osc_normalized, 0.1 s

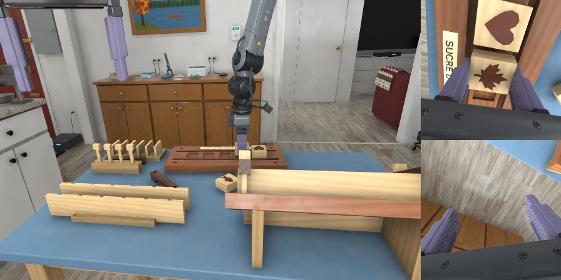R 317 46 1227, 0 0 -100, 0 100 0, 94. L -19 509 900, 0 0 -100, 84 -54 0, 53. Base. Camera 680 42 1263, -83 41 -37, 46 89 -5

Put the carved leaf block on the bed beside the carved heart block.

[0.000, 0.000, 0.000, 0.000, 0.000, 0.000, -1.00, -0.002, -0.001, -0.018, 0.000, 0.000, 0.000, 0.07, 0.000, 0.000, 0.000]
